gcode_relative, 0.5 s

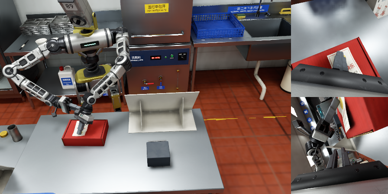R 371 -153 929, 60 79 -12, -19 0 -98, 13. L 521 -178 881, 33 -49 -81, -83 -56 0, 0. Base. Camera 1568 -68 1867, -76 22 -61, 31 95 -5

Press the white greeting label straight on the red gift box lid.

T1 G91 G1 X-16.8 Y-21.5 Z7.9 A-0.1 B-0.1 C0.0 S78.1
T2 G91 G1 X-18.5 Y6.9 Z11.9 A0.0 B0.0 C0.0 S0.3
